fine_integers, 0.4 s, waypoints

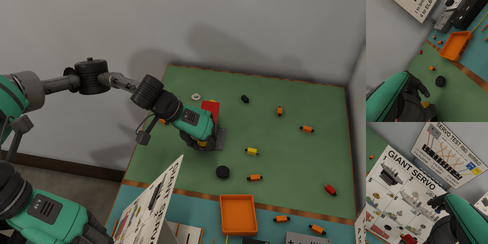R 487 -104 1052, 0 0 -100, 100 0 0, 96, tips 15 -12 123, 21 106 124, 4 106 125, -13 107 122, -28 104 102. L 620 291 868, 11 25 -96, -99 10 -8, 6, tips 18 -33 123, 15 -67 125, 6 -43 74, -10 -40 66, -21 -39 60. Base. Camera 727 -357 1645, -16 67 -72, 98 22 -1
48666,-10391,105249,-22203,-22204,19,9600,1494,-1202,12307,2111,10563,12425,395,10632,12533,-1254,10667,12163,-2815,10435,10223,61965,29101,86765,-19441,21353,1618,649,1830,-3343,12299,1540,-6654,12537,605,-4330,7410,-987,-4001,6599,-2133,-3889,5972,0,0,0

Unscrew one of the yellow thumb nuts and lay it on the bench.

48614,-10398,105288,-22212,-22211,5,9600,1492,-1200,12307,2112,10562,12425,393,10631,12533,-1256,10666,12164,-2816,10434,10224,61080,31022,86716,-19449,21365,1620,1224,1613,-2802,12438,1525,-6658,12534,621,-4336,7364,-989,-4004,6604,-2128,-3886,5918,0,0,0
